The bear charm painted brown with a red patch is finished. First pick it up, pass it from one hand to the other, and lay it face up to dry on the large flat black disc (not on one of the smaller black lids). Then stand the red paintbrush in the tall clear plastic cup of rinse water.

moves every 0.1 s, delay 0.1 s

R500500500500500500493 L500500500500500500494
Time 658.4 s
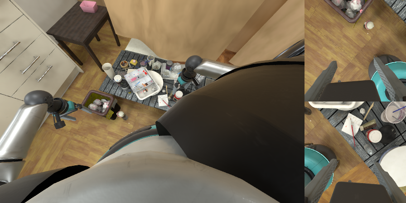C568 R544644324500600500589500545080e593562284 L401641285500600500589500545080e406570218 E473569

R493502505502492501500 L511501507503505499500
R481504512504479501493 L529503519509513499494
R473506516506471501500 L542505526512519498500
R471506517507468502493 L546505528513521497494
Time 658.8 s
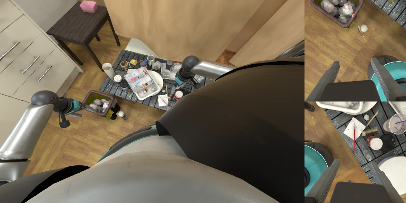C568 R538645328499600503579499562067e591564285 L409642290502600509594496533069e407571218 E473569

R471505517507468502500 L545504528514521498500
R472505517506469502493 L545504528514520498495
R471506517506469502500 L545504528513520497500
R471506517507468502493 L546504528513520497494
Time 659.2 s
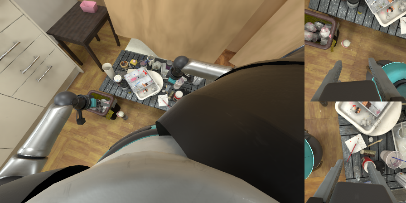C568 R526647335492599511542493590053e584567291 L429644302510596526599489502058e412576220 E473569

R471505517507468502500 L545503527514520498500
R471505516507468502493 L546503526514520498495
R470505516506468502500 L546503526513520497500
R471506516506468502493 L546504526513521497494
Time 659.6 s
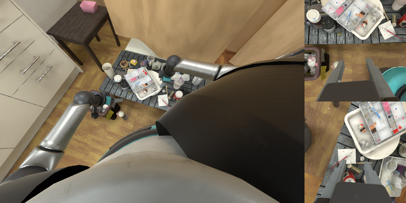C568 R514650342483597515497485599039e577570296 L449645314523589539595488470047e418580224 E473569

R471506516507469502500 L546503526513521498500
R471505515507469502500 L546503526513520498494
R479503511505476502500 L546503526514520497500
R490501505 L546503525514520497500
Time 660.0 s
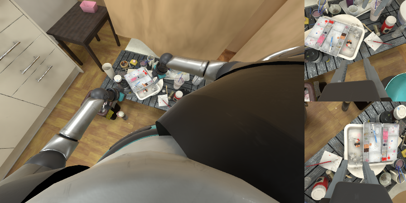C568 R501652349474596514455475586032e568571302 L469647325540580546580494441035e424582233 E473569

L534501518510515498500
R500500500500500500500 L515500508
hold
hold
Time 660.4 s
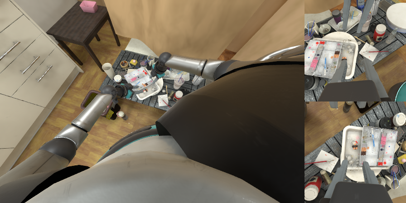C568 R500653349473595513450474583032e566571303 L480647331549573547569500428035e430583242 E473569

hold
R501502500 L499502500
R501506500e500507499 L500506500e499506500
R500512500e500513499 L500512500e499512500
R500518499e500518500 L500518499e499518499
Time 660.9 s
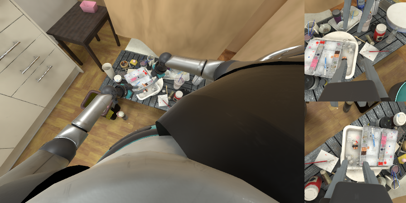C568 R500653350473595513451474583032e566572303 L480648331549573547569500428035e430583242 E473569

R500522500e499520500 L499522500e500520500
R500526500e498523499 L500527500e502522501
R499524500e499522499 L500524500e502522500
R500521500e500521500 L500521500e500521499
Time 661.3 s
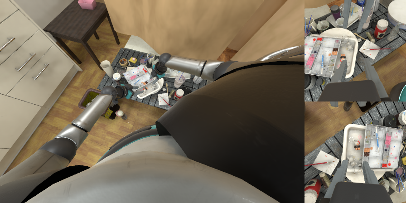C569 R499656348473595513451474583032e564574301 L479651330550573547568500427035e428585242 E473569

R500520501e501520500 L500519500e499521500
R500522501e500521500 L500522500e500521500
R500521500e500521500 L500521500e500521500
R500521500e500521500 L501521500e500521500
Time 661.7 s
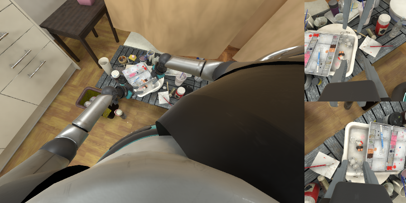C569 R498658350472595513449474582032e564575304 L478653331549573548570500429035e430586242 E473569

R501521500e500521500 L500521500e500521500
R500521500e500521500 L500522500e500521500
R500520500e500521500 L500520500e500521500
R500520500e500521500 L500520500e500521500
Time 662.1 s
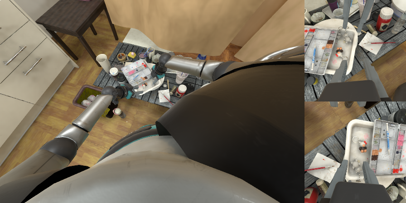C569 R499657346472595513450474583032e565574299 L479652327549573547570500428035e430586238 E473569

R500521500e500521500 L500520500e500521500
R500521500e501521500 L500521500e500521500
R500521500e500521500 L500521500e500521500
R500520500e500521500 L500521500e500521500
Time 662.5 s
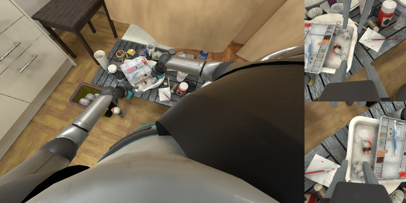C569 R502660348472595513450474582032e567577302 L482655330549573547570500428035e433588240 E473569

R500518500e502520500 L500518500e499520499
R500513500e503517501 L500512500e497519499
R500506500e503510501 L500506500e498511499
hold
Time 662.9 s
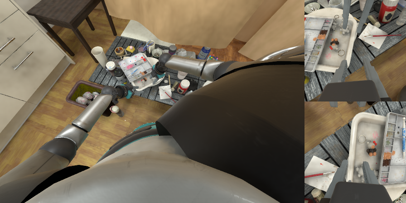C569 R497653351472595513450474583032e563571305 L477648332549573547569500428035e427583243 E473569

hold
hold
hold
E500443
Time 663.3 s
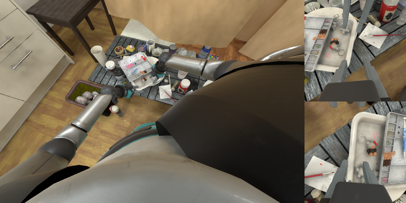C569 R497651351472595513450474583032e563570305 L477646332549573547569500428035e427581243 E473569

hold
hold
hold
hold
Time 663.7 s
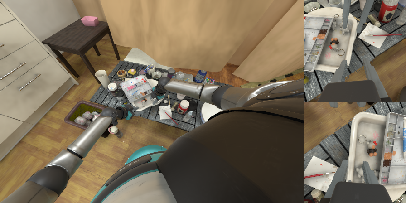C559 R500656345472595513450474583032e566574298 L479651326549573547569500428035e429586237 E473558

hold
R500502500
R501509499
R502517498500501500500
